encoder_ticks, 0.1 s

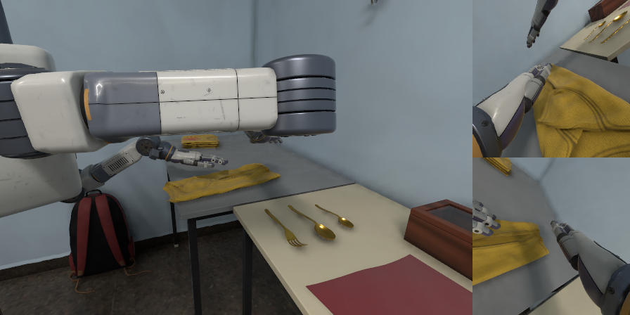R joints 94 45 -105 102 48 -40 53, 643 -134 883, 25 5 -97, 86 44 24, 30, tips 56 104 74, 27 143 97, 4 154 102, -18 145 97, -40 123 85. L joints 14 20 -31 121 20 -61 13, 509 30 803, 29 -26 -92, -79 48 -39, 29, tips 56 -104 74, 26 -143 97, 4 -153 102, -18 -145 98, -40 -123 86. Torso joints 604. Camera 42 -628 1142, 66 68 -31, 72 -70 0
3120,2563,850,3213,2591,1598,2651,30,56,104,74,27,143,97,4,154,102,-18,145,97,-40,123,85,2204,2273,1696,3429,2272,1352,2191,29,56,-104,74,26,-143,97,4,-153,102,-18,-145,98,-40,-123,86,604

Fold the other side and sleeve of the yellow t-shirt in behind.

3119,2563,850,3212,2591,1599,2651,30,55,104,74,27,143,97,4,154,102,-18,145,97,-40,123,85,2273,2270,1714,3399,2328,1300,2191,29,56,-104,75,26,-143,97,4,-153,101,-18,-145,98,-40,-123,86,604
